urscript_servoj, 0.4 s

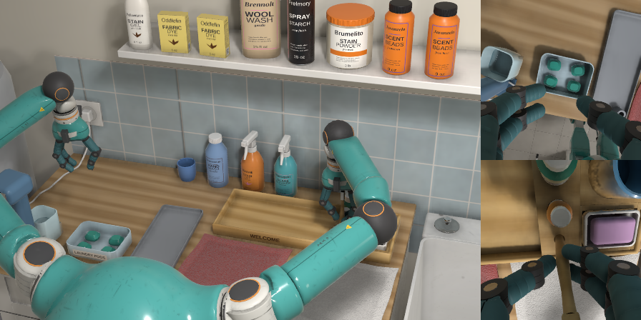R joints 112 67 -74 74 -83 100 -58, 591 -307 106, -2 -6 -100, 0 -100 6, 6, tips 0 -14 145, 12 9 147, -12 10 147. L joints 121 93 -58 105 -68 112 -34, 435 328 261, 13 1 -99, 17 -99 2, 31, tips 0 25 145, 12 -23 146, -12 -24 147. Torso joints 409. Base. Camera -925 -591 1258, 79 29 -54, 31 -95 -5
servoj([1.9625, 1.1772, -1.2893, 1.2884, -1.4501, 1.7484, -1.0082]) # right
rq_move(243) # right
set_thumb([0.000, -0.014, 0.145]) # right
set_index([0.012, 0.009, 0.147]) # right
set_middle([-0.012, 0.010, 0.147]) # right
servoj([2.1173, 1.6199, -1.0150, 1.8377, -1.1901, 1.9491, -0.5887]) # left
rq_move(192) # left
set_thumb([0.000, 0.025, 0.145]) # left
set_index([0.012, -0.023, 0.146]) # left
set_middle([-0.012, -0.024, 0.147]) # left
set_torso([0.409])
set_base([0.000, 0.000, 0.0000])

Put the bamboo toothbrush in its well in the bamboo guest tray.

servoj([2.0013, 1.1791, -1.2994, 1.2727, -1.4348, 1.7730, -1.0157]) # right
rq_move(172) # right
set_thumb([0.000, -0.031, 0.145]) # right
set_index([0.012, 0.030, 0.147]) # right
set_middle([-0.012, 0.030, 0.147]) # right
servoj([2.1252, 1.4635, -1.0537, 1.9502, -1.1601, 1.8671, 0.0416]) # left
rq_move(191) # left
set_thumb([0.000, 0.025, 0.146]) # left
set_index([0.012, -0.024, 0.147]) # left
set_middle([-0.012, -0.024, 0.146]) # left
set_torso([0.408])
set_base([0.000, 0.000, -0.0001])
